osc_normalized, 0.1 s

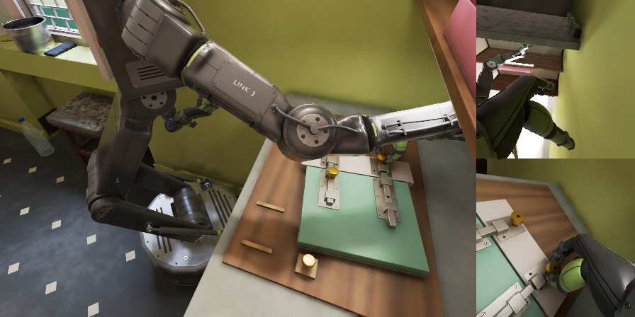R 514 -424 873, -1 -2 -100, 23 97 -2, 19, tips 16 31 123, 23 64 124, 6 65 125, -10 40 64, -21 39 57. L 228 188 797, 62 28 73, -45 89 3, 96, tips 15 12 123, 21 -106 124, 4 -106 125, -13 -107 122, -28 -104 102. Base. Camera -2 -711 1344, 24 65 -72, 92 -38 -3

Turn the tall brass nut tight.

[0.001, 0.001, 0.004, 0.006, -0.009, -0.297, 0.92, 0.000, 0.000, 0.000, 0.000, 0.000, 0.000, 0.000, 0.000, 0.000, 0.000, 0.000, -0.011, 0.000, 0.010, -0.011, -0.002, -0.001, 0.001, 0.000, 0.000, 0.000, -1.00, 0.000, 0.000, 0.000, 0.000, 0.000, 0.000, 0.000, 0.000, 0.000, 0.000, 0.000, 0.000, 0.000, 0.000, 0.000, 0.000, 0.000, 0.000]
